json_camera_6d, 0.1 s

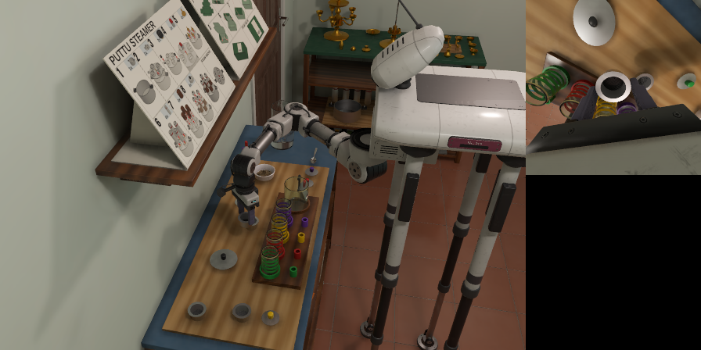R -59 146 1760, 2 80 60, -53 -50 68, 58. Base. Camera 2113, -2 -80 -60
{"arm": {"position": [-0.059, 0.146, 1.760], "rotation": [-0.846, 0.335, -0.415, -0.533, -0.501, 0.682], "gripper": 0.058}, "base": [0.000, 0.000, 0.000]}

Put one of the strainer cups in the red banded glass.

{"arm": {"position": [-0.015, 0.143, 1.724], "rotation": [-0.846, 0.339, -0.412, -0.533, -0.498, 0.685], "gripper": 0.052}, "base": [0.000, 0.000, 0.000]}
